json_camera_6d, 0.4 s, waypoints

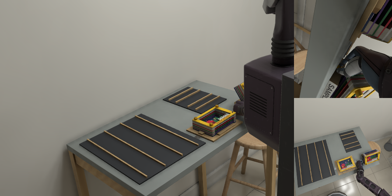R 445 56 1723, 51 -6 86, -86 -5 51, 1, tips 13 27 105, 14 44 106, 5 37 54, -8 34 49, -18 34 44. Base. Camera 834, -11 -90 -42
{"arm": {"position": [0.445, 0.056, 1.723], "rotation": [-0.012, 0.997, 0.075, -0.859, -0.049, 0.509], "gripper": 0.001, "thumb": [0.013, 0.027, 0.105], "index": [0.014, 0.044, 0.106], "middle": [0.005, 0.037, 0.054], "ring": [-0.008, 0.034, 0.049], "little": [-0.018, 0.034, 0.044]}, "base": [0.000, 0.000, 0.000]}

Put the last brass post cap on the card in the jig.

{"arm": {"position": [0.445, 0.059, 1.713], "rotation": [0.023, 0.998, 0.063, -0.903, -0.006, 0.429], "gripper": 0.000, "thumb": [0.014, 0.036, 0.102], "index": [0.015, 0.040, 0.104], "middle": [0.005, 0.038, 0.054], "ring": [-0.008, 0.034, 0.049], "little": [-0.018, 0.034, 0.044]}, "base": [0.000, 0.000, 0.000]}
